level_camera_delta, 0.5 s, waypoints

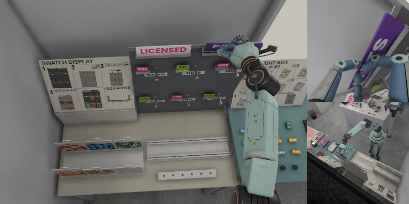R 292 758 595, -12 37 92, -21 90 -39, 17, tips 0 12 130, 17 10 108, -16 10 108. Base. Camera 1425, 0 91 41, 100 0 0

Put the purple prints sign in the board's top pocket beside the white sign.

R500499501500500500503t500505494i500500501m500500500 B500500500
